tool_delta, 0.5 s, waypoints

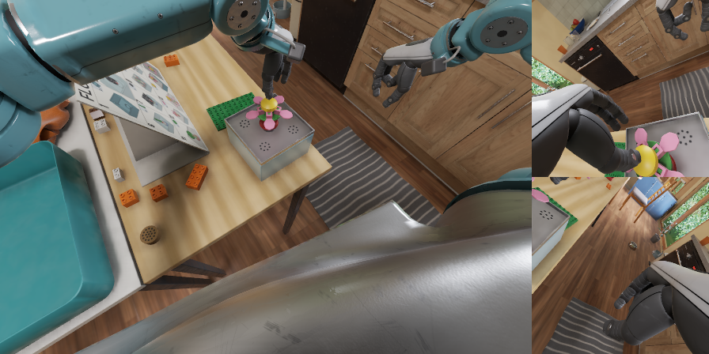R 262 335 376, 3 100 -6, -33 7 94, 11, tips 15 29 124, 15 66 125, 6 43 74. L 19 301 372, 0 100 0, -43 0 -90, 40, tips 15 -19 124, 24 -74 125, 6 -74 125. Base. Camera 489, 0 89 46, 100 0 0

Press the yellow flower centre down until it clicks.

R500500500501500500500t500500500i500500500m500500500 L500499504500500500500t500500500i500500500m501499500 B500500500
